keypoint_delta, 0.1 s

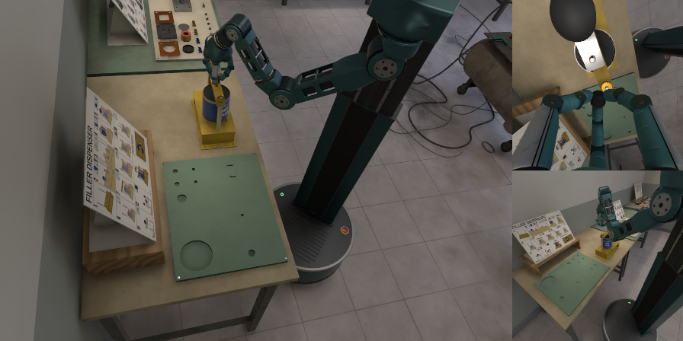R -23 887 1054, 0 100 0, 79 0 -61, 19, tips 0 -17 151, 16 9 152, -15 9 152. Base. Camera 1974, 11 80 59, 99 -13 0

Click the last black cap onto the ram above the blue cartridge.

R499477537512500491487500508t500509496i487492493m513492493
